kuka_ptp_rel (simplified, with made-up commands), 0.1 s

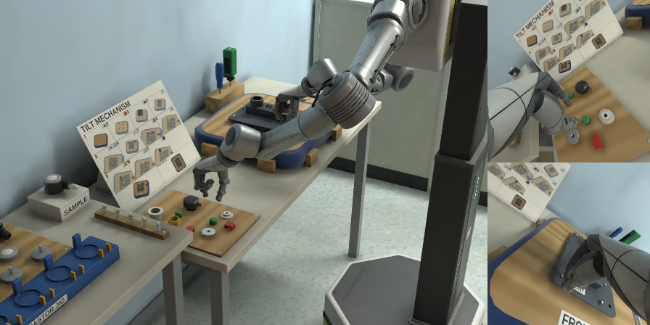R joints 16 10 -65 104 -20 -85 72, 472 50 106, 8 5 -100, 100 1 8, 0, tips 18 42 122, 19 61 124, 7 48 69, -11 45 62. L joints -12 77 -31 103 27 -22 51, 447 574 100, 0 0 -100, -100 -1 0, 15, tips 15 -29 134, 16 -72 135, 7 -47 80, -11 -43 71. Torso joints 869. Base. Camera -458 1999 1116, 43 -77 -48, -87 -49 0

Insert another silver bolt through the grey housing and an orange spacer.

R: PTP_REL {A1 -0.03, A2 -0.03, A3 -0.03, A4 -0.19, A5 -0.05, A6 0.16, A7 0.08}
L: GRIP(14.9)
